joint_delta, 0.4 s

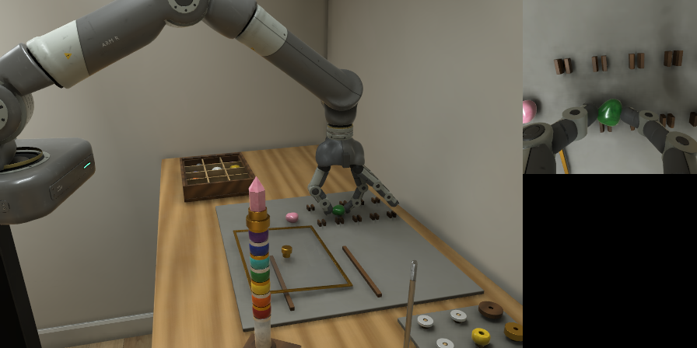R joints -20 58 -3 69 -14 62 -4, 714 221 40, 1 0 -100, 100 9 1, 26, tips 0 -27 175, 30 126 156, 0 22 176, -30 126 156. Torso joints 744. Base. Camera 555 -752 486, -3 94 -35, 100 2 -3

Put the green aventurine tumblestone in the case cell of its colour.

R500495500501498505498485t500506498i500500500m500493497r500500500 B500500500
